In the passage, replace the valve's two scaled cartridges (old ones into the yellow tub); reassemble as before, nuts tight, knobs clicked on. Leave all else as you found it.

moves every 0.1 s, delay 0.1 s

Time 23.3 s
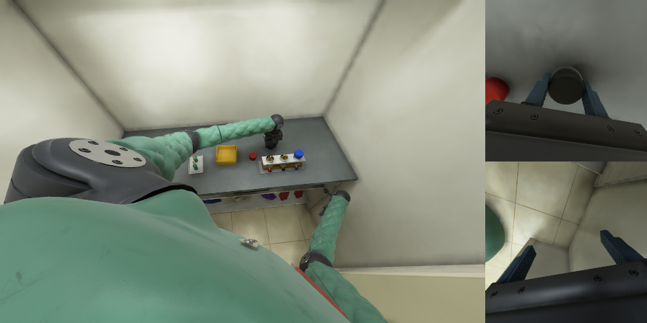C556 R641779338500600500578500562110e564675248 L546714425500600500599500512051e434639368 E534555

L501504498
L500509499
L500511499
L500510499
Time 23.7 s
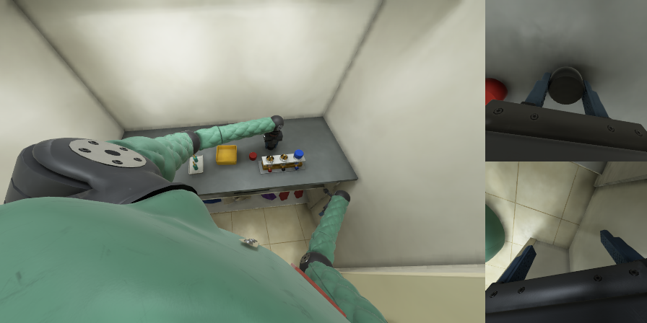C556 R641779338500600500578500562110e564675248 L546717425500600500599500512051e435639367 E534555

L500505498
hold
L500498499
hold
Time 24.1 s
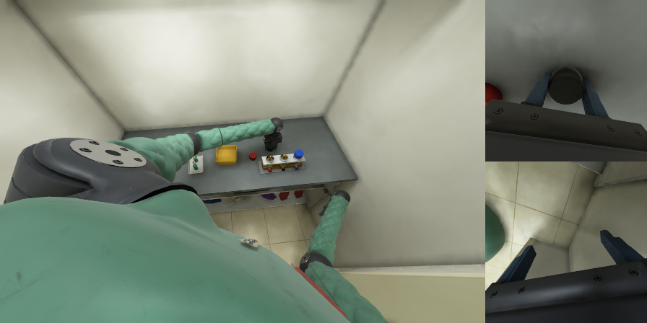C556 R641779338500600500578500562110e564675248 L546720425500600500599500512051e436640367 E534555

hold
hold
L500498499500500500521
hold
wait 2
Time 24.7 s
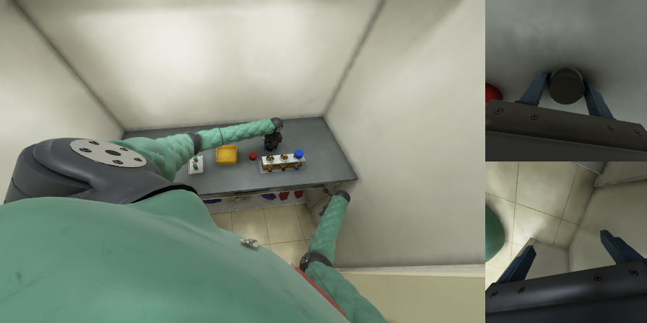C556 R641779338500600500578500562110e564675248 L546720425500600500599500512072e436640367 E534555

hold
hold
L500490498
L500475498
L503462497
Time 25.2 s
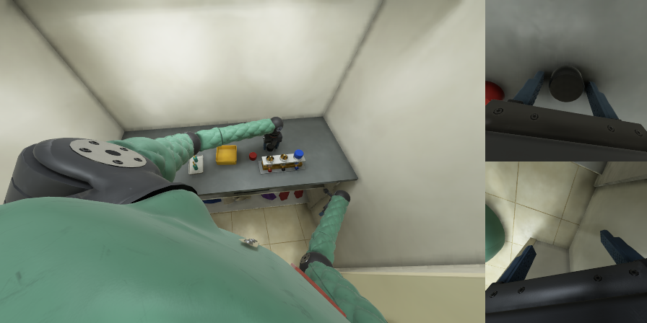C556 R641779338500600500578500562110e564675248 L546716424500600500599500512072e435639367 E534555

L507456493e503488510
L515456486
L524461478
L530468472
